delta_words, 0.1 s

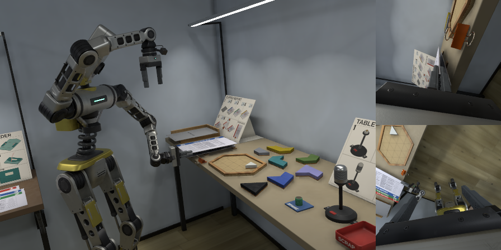R -166 108 1427, 0 100 0, -42 0 -91, 110. L -47 556 1768, 94 1 34, -1 100 0, 3. Base. Camera 599, -2 22 98, 99 11 0

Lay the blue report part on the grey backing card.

R right 0 L left 7 up 21 away 26 tipaway 1 tipright 1 close 3 B500500500
